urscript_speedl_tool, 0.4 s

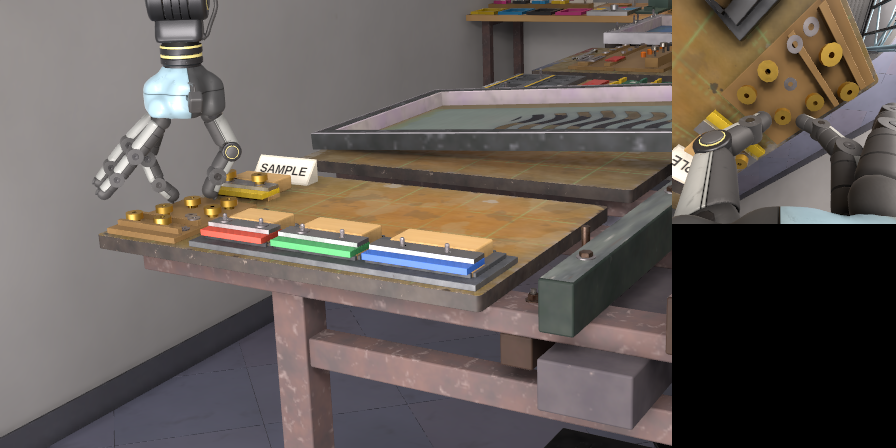R -235 391 1572, -3 100 0, -97 -3 -25, 32, tips 0 -29 176, 30 123 159, 0 26 178, -30 125 156. Base. Camera 431, -2 28 96, 100 6 0

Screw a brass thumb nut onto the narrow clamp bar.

speedl(in_tool([0.002, 0.000, 0.025, 0.00, 0.00, 0.00]), a=5)
rq_move(201)
set_thumb([0.000, 0.000, 0.000])
set_index([0.000, 0.000, 0.000])
set_middle([0.000, 0.000, 0.000])
set_ring([0.000, 0.000, 0.000])
set_base([0.000, 0.000, 0.000])
